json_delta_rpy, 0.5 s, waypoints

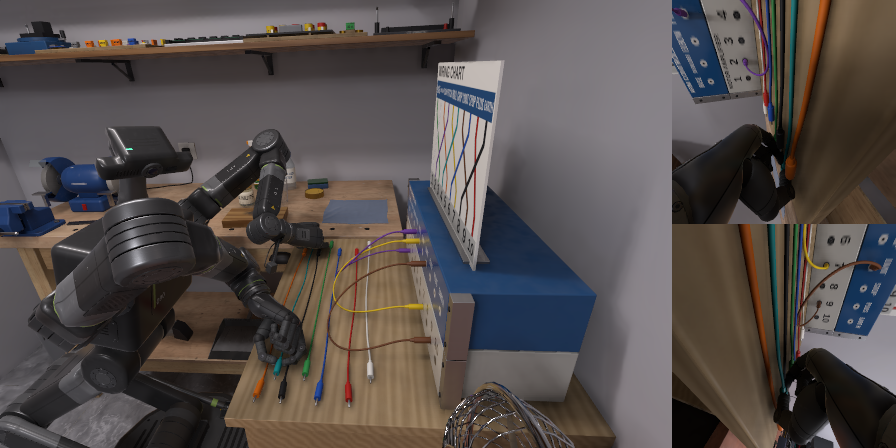R 443 -215 4, 2 -81 -59, 100 2 1, 0, tips 17 36 106, 18 58 109, 7 43 64, -10 41 58, -22 41 52. L 442 275 4, 1 80 -59, -100 1 -1, 1, tips 17 -35 106, 19 -57 108, 7 -44 64, -10 -41 57, -22 -41 52. Base. Camera 612 -694 513, -9 91 -41, 100 8 -4

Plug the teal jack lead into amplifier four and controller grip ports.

{"right": {"position": {"x": -1.1, "y": 2.1, "z": 15.1}, "rotation": {"roll": -0.1, "pitch": 0.9, "yaw": 0.5}, "thumb": {"thumb_x": 3.1, "thumb_y": 17.0, "thumb_z": -11.0}, "index": {"index_x": 4.0, "index_y": -19.0, "index_z": -13.0}, "middle": {"middle_x": 0.0, "middle_y": 2.0, "middle_z": -1.6}, "ring": {"ring_x": -0.9, "ring_y": 2.4, "ring_z": -2.3}, "little": {"little_x": 0.3, "little_y": 0.1, "little_z": -0.2}}, "left": {"position": {"x": -1.6, "y": -1.3, "z": 15.8}, "rotation": {"roll": 0.0, "pitch": 0.3, "yaw": -0.5}, "grip": 0.00, "thumb": {"thumb_x": 2.2, "thumb_y": -16.0, "thumb_z": -10.0}, "index": {"index_x": 2.9, "index_y": 16.1, "index_z": -10.9}, "middle": {"middle_x": 0.0, "middle_y": -0.4, "middle_z": -0.7}, "ring": {"ring_x": -1.0, "ring_y": -1.2, "ring_z": -1.1}, "little": {"little_x": -0.1, "little_y": -1.2, "little_z": -1.2}}}
